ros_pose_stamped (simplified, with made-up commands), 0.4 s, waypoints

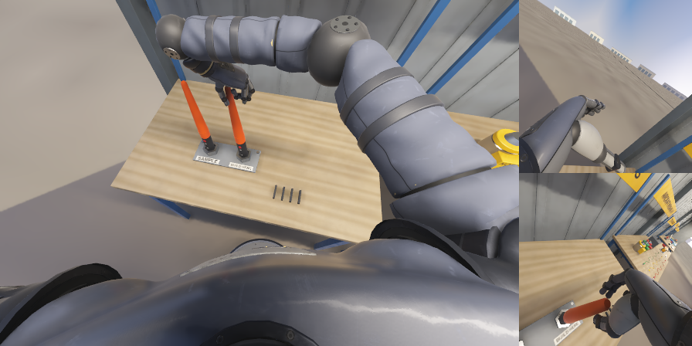R 569 -1 339, 0 0 -100, 17 -99 0, 37, tips 15 18 124, 24 70 126, 7 71 125, -10 40 66, -21 39 59. L 423 455 610, 93 -15 -34, -17 -98 -3, 96, tips 15 12 123, 21 -106 124, 4 -106 125, -13 -107 122, -28 -104 102. Base. Head -8 64. Camera 112 -9 745, 44 -6 -90, -14 -99 0
right_pose: {position: {x: 0.5688, y: -0.0014, z: 0.3393}, orientation: {x: 0.997, y: 0.083, z: -0.001, w: 0.000}}
right_gripper: {position: 0.0371}
right_thumb: {thumb_x: 0.0148, thumb_y: 0.0182, thumb_z: 0.1237}
right_index: {index_x: 0.0240, index_y: 0.0699, index_z: 0.1259}
right_middle: {middle_x: 0.0065, middle_y: 0.0706, middle_z: 0.1254}
right_ring: {ring_x: -0.0101, ring_y: 0.0402, ring_z: 0.0657}
right_little: {little_x: -0.0213, little_y: 0.0391, little_z: 0.0592}
left_pose: {position: {x: 0.4227, y: 0.4546, z: 0.6104}, orientation: {x: 0.816, y: -0.080, z: 0.571, w: 0.038}}
left_gripper: {position: 0.0960}
left_thumb: {thumb_x: 0.0150, thumb_y: 0.0120, thumb_z: 0.1231}
left_index: {index_x: 0.0211, index_y: -0.1056, index_z: 0.1242}
left_middle: {middle_x: 0.0040, middle_y: -0.1062, middle_z: 0.1253}
left_ring: {ring_x: -0.0126, ring_y: -0.1069, ring_z: 0.1215}
left_little: {little_x: -0.0282, little_y: -0.1044, little_z: 0.1022}
base: {forward: 0.0000, left: 0.0000, turn_left: 0.000}
head: {pan: -0.140, tilt: 1.111}

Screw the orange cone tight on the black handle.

right_pose: {position: {x: 0.5697, y: -0.0003, z: 0.3395}, orientation: {x: 0.938, y: 0.345, z: -0.004, w: 0.001}}
right_gripper: {position: 0.0328}
right_thumb: {thumb_x: 0.0150, thumb_y: 0.0224, thumb_z: 0.1245}
right_index: {index_x: 0.0239, index_y: 0.0700, index_z: 0.1257}
right_ring: {ring_x: -0.0103, ring_y: 0.0404, ring_z: 0.0664}
right_little: {little_x: -0.0208, little_y: 0.0391, little_z: 0.0594}
left_pose: {position: {x: 0.4227, y: 0.4555, z: 0.6100}, orientation: {x: 0.816, y: -0.079, z: 0.571, w: 0.038}}
